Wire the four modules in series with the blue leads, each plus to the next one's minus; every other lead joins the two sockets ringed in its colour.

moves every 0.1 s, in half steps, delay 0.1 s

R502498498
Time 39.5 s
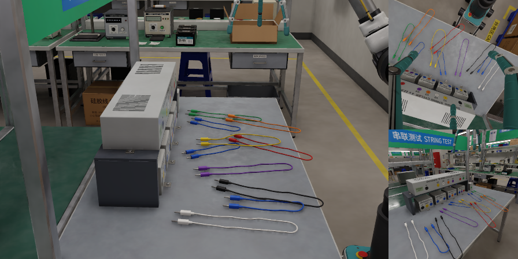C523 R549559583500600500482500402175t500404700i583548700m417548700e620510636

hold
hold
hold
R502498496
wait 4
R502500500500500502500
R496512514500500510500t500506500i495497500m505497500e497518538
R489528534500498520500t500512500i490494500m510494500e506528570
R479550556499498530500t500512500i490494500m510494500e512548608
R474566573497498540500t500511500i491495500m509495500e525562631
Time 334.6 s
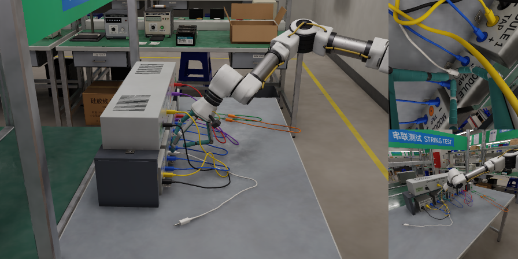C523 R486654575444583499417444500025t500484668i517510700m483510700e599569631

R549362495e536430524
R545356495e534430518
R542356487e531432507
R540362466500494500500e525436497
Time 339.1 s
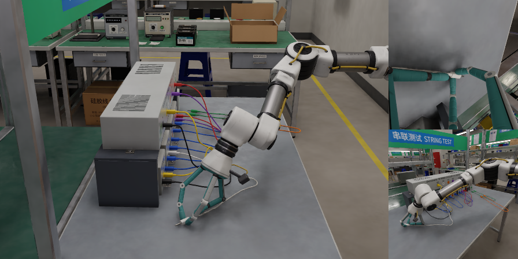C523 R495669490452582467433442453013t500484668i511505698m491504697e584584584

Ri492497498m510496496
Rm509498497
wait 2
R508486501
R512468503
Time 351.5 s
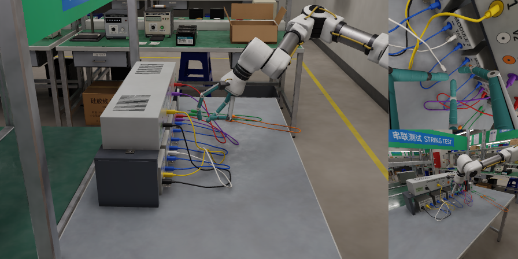C523 R510638588449584518475465590024t500484668i517510699m483510699e608563642

R509530487482550502500
R505534489481550504500
R503536490479550504500e476522477
R499542492479550504500e476526477
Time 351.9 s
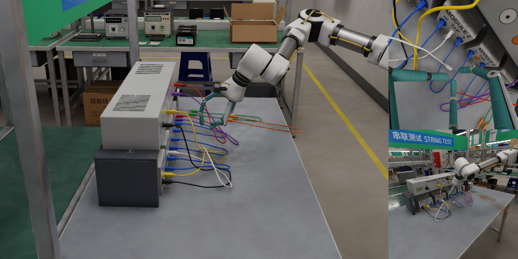C523 R511645587454586523504476597024t500484668i517510699m483510699e605567639

R495546493480548502500e478524477
R488558499486536500500
R483564504492522501500
R481562508
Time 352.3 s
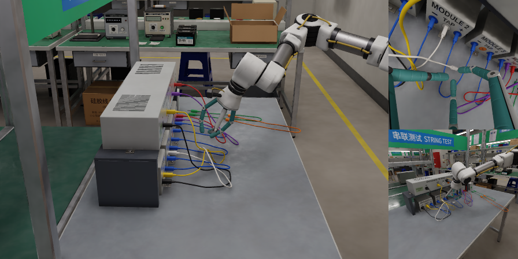C523 R510653587458587524521483596024t500484668i517510699m483510699e601571636

R481552510
R487532507
hold
hold
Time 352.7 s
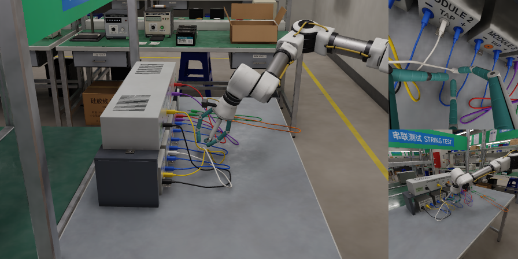C523 R507660588458587525523484596024t500484668i517510699m483510699e600575635

hold
hold
R494512501496500500500
R487526507492500501500
R483534508
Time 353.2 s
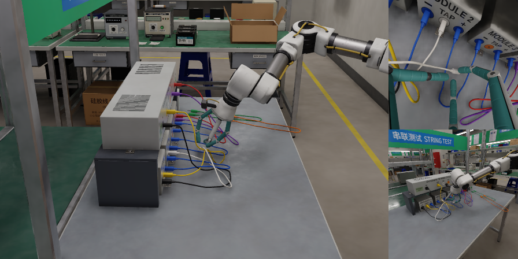C523 R507660588458588524523484596024t500484668i517510699m483510699e600576635

R483532510e496520500
R489520505
hold
hold
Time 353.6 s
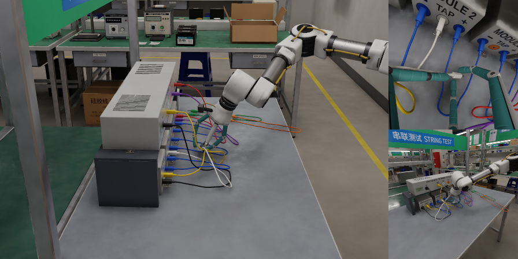C523 R504666590458588522523487597024t500484668i517510699m483510699e600578636

R500498498
hold
hold
Ri495497501m505497501
Ri488493496m512493496
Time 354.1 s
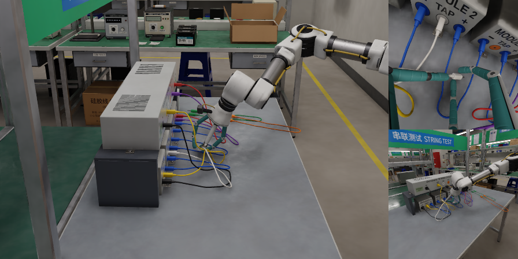C523 R504666590458588522523487597021t500484668i515508700m485509700e600578636

Ri488493496
Ri488493495m512493495
Ri487496495m512495495
Rm513496495
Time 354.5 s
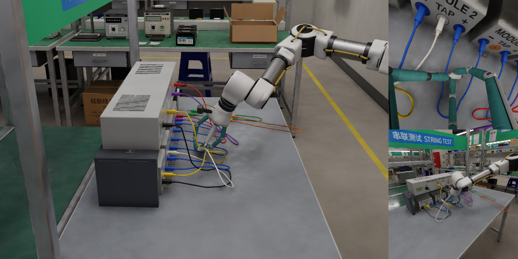C523 R504666590458588522523487597012t500484668i510502697m490503697e600578635

Ri488499496m512498496
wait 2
R514486502
R526474505500498500500
R537460508504490498500m512499496
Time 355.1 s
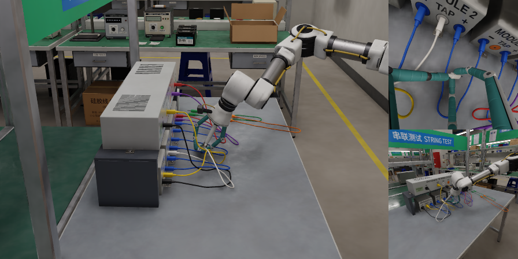C523 R505665590458588522523487597012t500484668i510502697m490502697e601578637

R543452509508480499500
R544448507514470498500
R544446507520462498500e531466532
R538444504523456496500e531466530
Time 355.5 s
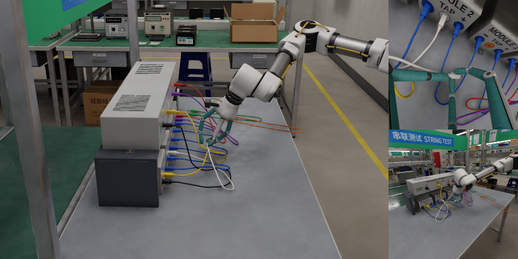C523 R511658591456587521512483598012t500484668i510502697m490502697e605574642

R534446502525452497500e531464528
R530448501523452496500e529470525
R524448501523452496500e528472523
R520448498523452496500e528470521
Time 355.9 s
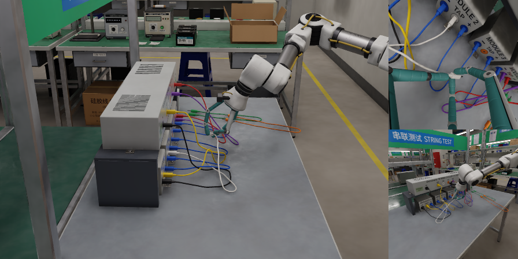C523 R515651592452585520488471595012t500484668i510502697m490503697e610568646

R518450498525452497500
R515450496525450497500
R513450495525450497500
R509450495523452496500
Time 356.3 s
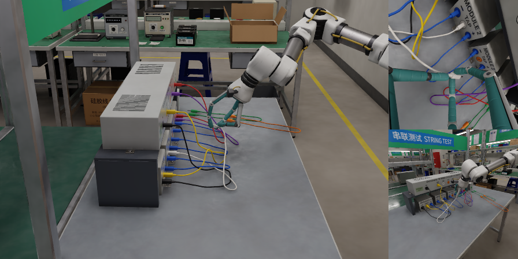C523 R518643592448584517463460584012t500484668i510502697m490502697e614564649

R504448496522452498500
R503450494522452498500e523476513
R499448492522452498500
R495450491523452496500
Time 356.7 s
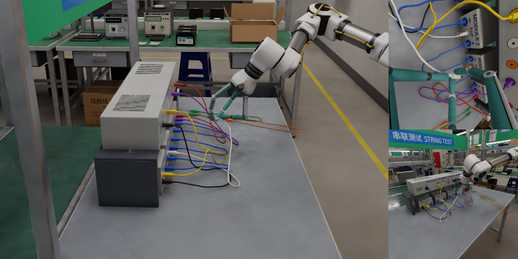C523 R518636591445583514443451566012t500484668i510502697m490502697e617560650

R489450493525452497500
R481454492525452497500
R473454489524450499500
R463460488522450498500e497480488
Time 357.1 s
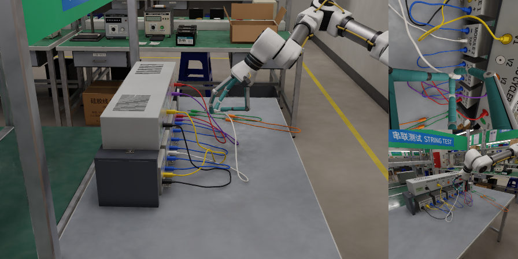C523 R516628590444582510428446543012t500484668i510502697m490502697e618557650

R453464487522450498500e488484481
R443470486522452498500e481486474
R433474485522454498500e471492467
R427482486516466500500e464500462
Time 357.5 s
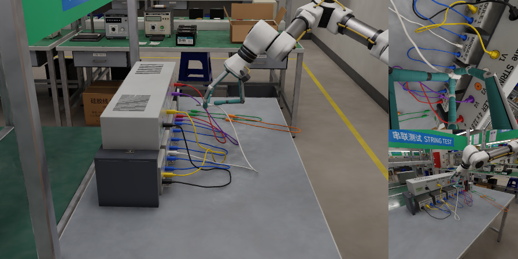C523 R508623588443582504419443516012t500484668i510502697m490502697e616554646

R423488487e460502457
R433494491504492500500
R448498494
R468502494
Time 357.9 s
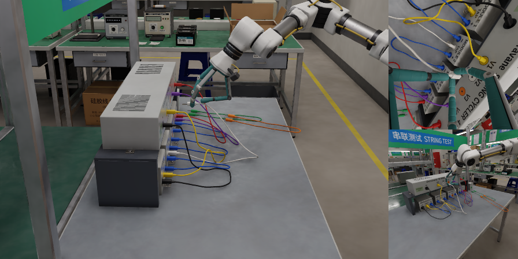C523 R496622586443582502418443503012t500484668i510502697m490502697e610554640

hold
hold
R500496498
hold
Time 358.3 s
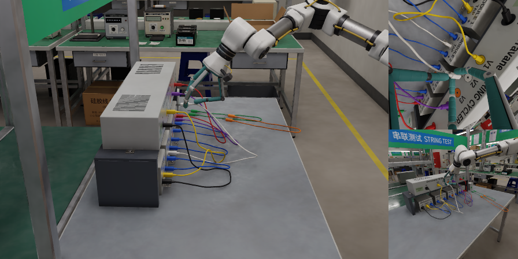C523 R493622586443582502418443503012t500484668i510502697m490502697e609554639

hold
hold
hold
R492500499501498506500
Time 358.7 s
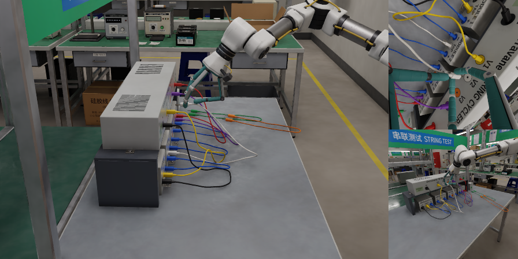C523 R493622586443582502418443504012t500484668i510502697m490502697e609554639

R482504500501496510500
R476508501500496514500
R476508501500496514500
R480504500501496512500
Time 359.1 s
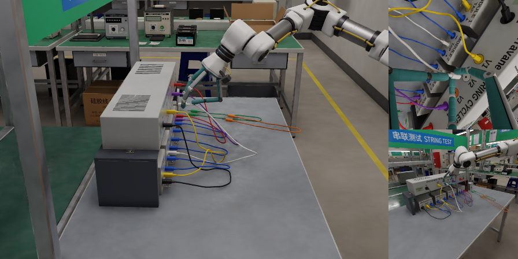C523 R490623586439579502421439502012t500484668i510502697m490502697e609557640

R482500498
R484498498
R484498498
hold
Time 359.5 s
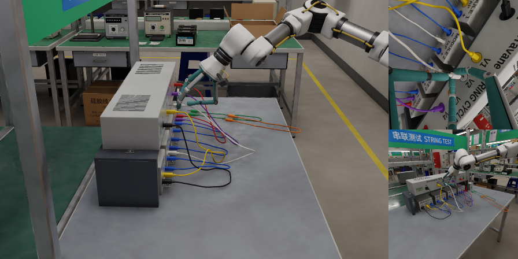C523 R487624586436577501423436501012t500484668i510502697m490502697e608558639

hold
hold
R498496498
hold
hold
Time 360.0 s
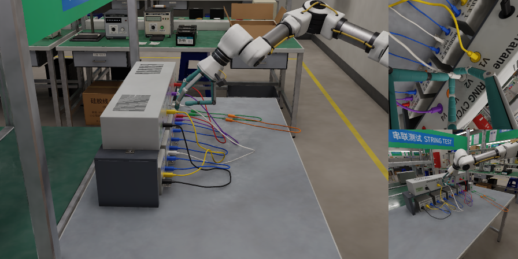C523 R486624586436577501423436501011t500484668i510501697m490502697e607558639

R494496497
R488494497
R484492498
R480492498
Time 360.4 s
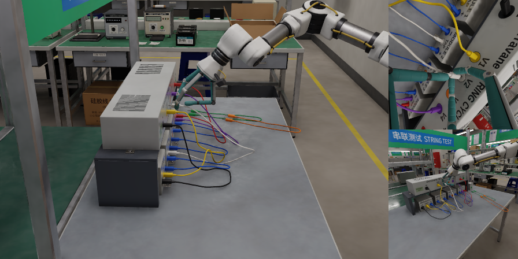C523 R485624586436577501423436501011t500484668i510500697m490500696e607558638

hold
R490494497
hold
hold
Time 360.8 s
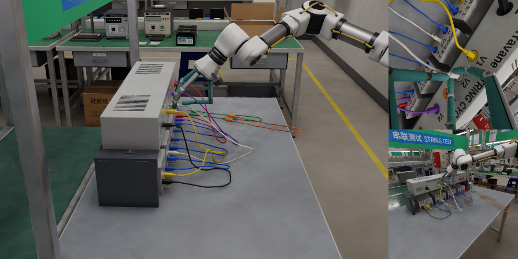C523 R483623586436577501423436501011t500484668i510499696m490498696e606559637

hold
hold
hold
Ri495502499m505502499
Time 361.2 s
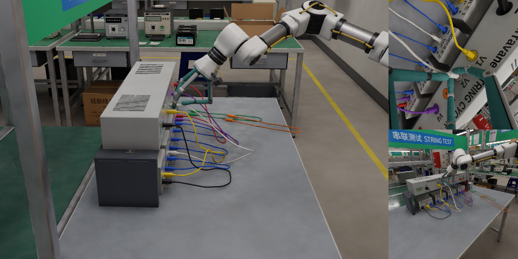C523 R483623586436577501423436501011t500484668i510499696m490498696e606559637

Ri511507499m489506499
Ri509506498m491505497
Ri509505497m491505497
Ri505505502m494506502
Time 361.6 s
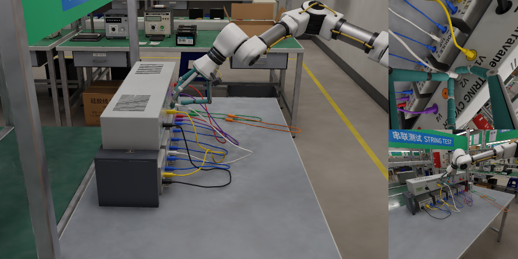C523 R482623586436577501423436501022t500484668i518504695m482503693e606559637

Ri500504504m499506505
Ri497503504m503504504
Ri496501502m504502503
Ri498501501
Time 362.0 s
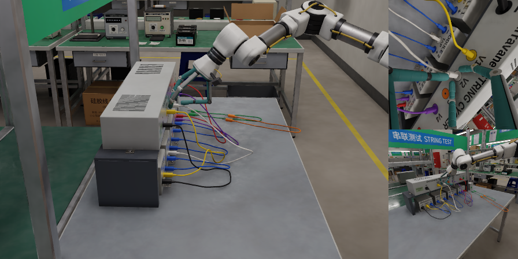C523 R482623586436577501423436501025t500484668i518509698m482509698e606559637

Ri499501501
Rm501501502
Rm501502502
Rm501502502
Rm500504501
hold
R504498498500500498500m499506499
R516498498501502494500m498506499e498490496
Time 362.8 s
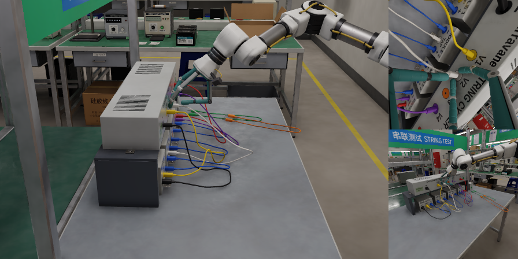C523 R483623586436577501423436501024t500484668i517510699m484510700e606558637

R531498495499504488500m497506498
R539498494500504486500m496503499
R539500494500504486500m500497500
R527502497m501496501
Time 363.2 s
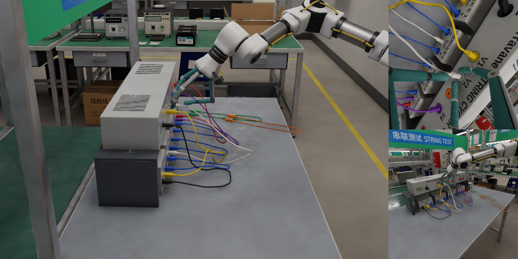C523 R487623586440580502420440502028t500484668i517510699m480515698e607556637

R516500498501502494500m502496501
hold
hold
hold
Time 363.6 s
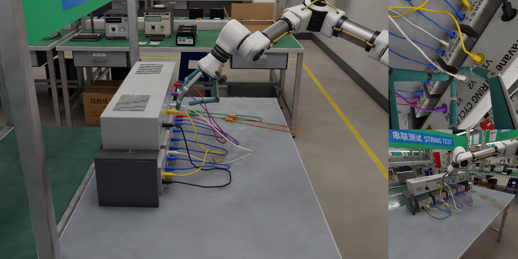C523 R489624586443582502418443503025t500484668i517510699m482510699e607556637

hold
Ri488493496m512493496
hold
Ri488493496m512493496
Ri489494495m511493495
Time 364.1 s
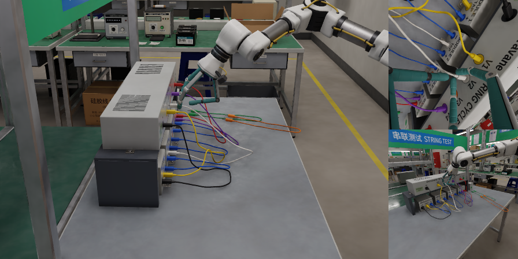C523 R489624586443582502418443503011t500484668i509505696m492505696e607555636

Ri489494495m511494495
hold
Ri490496496m510496496
Rm510497496
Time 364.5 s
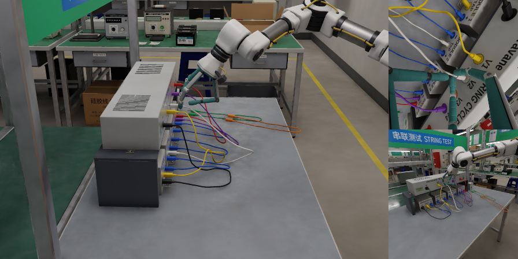C523 R489624586443582502418443503009t500484668i508503696m493503696e607555636

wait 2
R498494498
R490492499
R480488498
R472488499
R466488498
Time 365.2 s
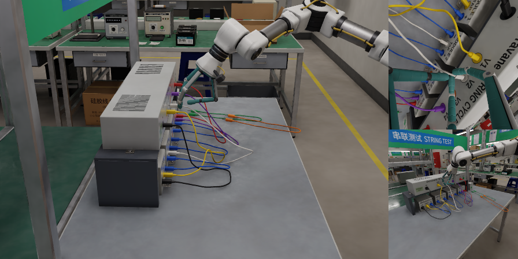C523 R487623586443582502418443503010t500484668i508495694m493495694e605556635

R462488500i490503498
R458488499i491507499m509507499
R458488501i492509500m505509501
R466488500i496509501m504513502
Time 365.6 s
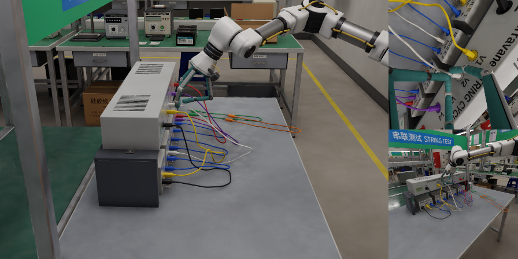C523 R483622586444583502417444503017t500484668i508488692m492487691e603557631

Ri493508500m508511501
hold
hold
hold
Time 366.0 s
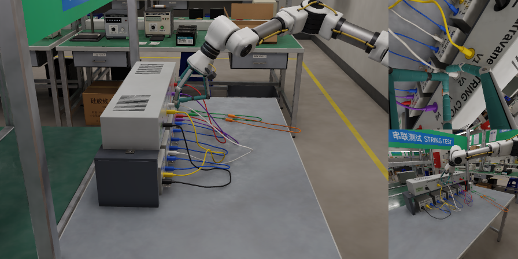C523 R481622586444583502417444503023t500484668i508482690m492483690e602557630

hold
R498496498e504498504
R512500497e508494515
R527502497e517494524
R533504496e517498526
R527502497e514498520
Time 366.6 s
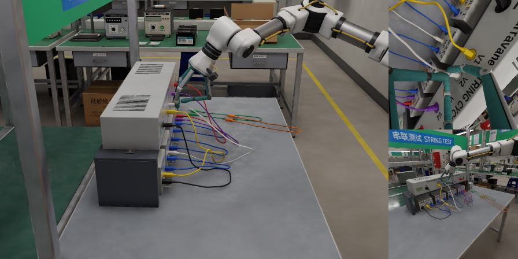C523 R484622586443582503418443503012t500484668i508492693m492493693e604556633

R519500496i491502498m509504498
Rm511498496
Ri491498497m511496495
Ri492500497m510498496
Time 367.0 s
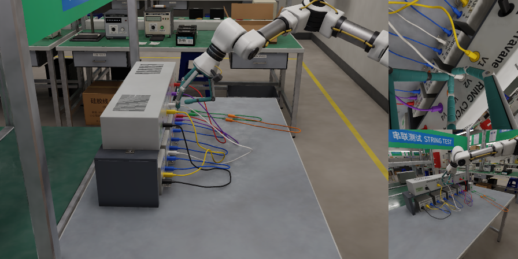C523 R486623586443582502418443503009t500484668i508497695m492498695e605555634

Ri493500498m509499497
Ri505503499m495503499
hold
Ri506501498m495502498
Ri508505501m492505501
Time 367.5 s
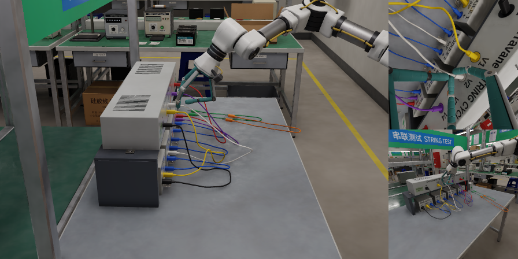C523 R486623586443582502418443503014t500484668i512500694m488500694e605555634

Ri505507503m494507503
Ri500506503m499505503
Ri498504502m502503502
Ri499503502m501502502
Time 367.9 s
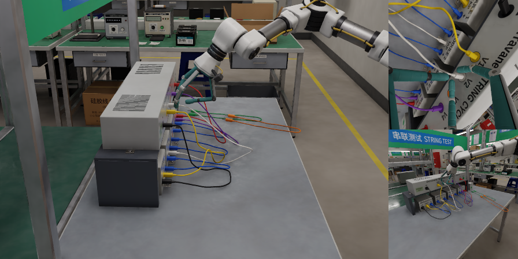C523 R486623586443582502418443503021t500484668i516507696m484507696e605555634

Ri501502502m500502502
Ri501502502m499502502
Rm499501502
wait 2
R516478500
R532460504
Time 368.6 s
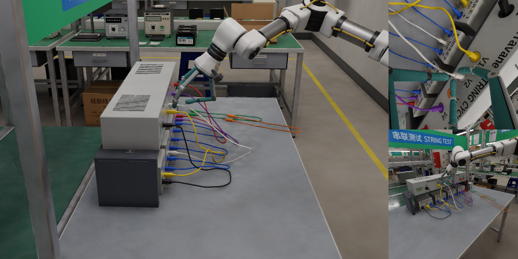C523 R486623586443582502418443503024t500484668i517510699m483510700e606555635

R560442523
R584438545
R596454575500504500500e581488585
R600476596500508500500e588502592
